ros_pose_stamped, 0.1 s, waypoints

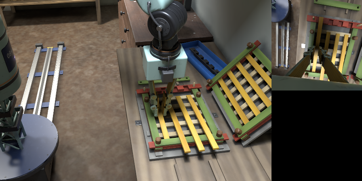R 738 -448 51, 0 5 -100, 100 1 0, 17. Camera 563 -1141 706, 10 77 -63, 99 -13 -1
pose: {position: {x: 0.7383, y: -0.4480, z: 0.0511}, orientation: {x: -0.705, y: -0.709, z: -0.019, w: 0.019}}
gripper: {position: 0.0166}

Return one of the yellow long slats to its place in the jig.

pose: {position: {x: 0.7394, y: -0.4480, z: 0.0470}, orientation: {x: -0.705, y: -0.709, z: -0.007, w: 0.005}}
gripper: {position: 0.0000}
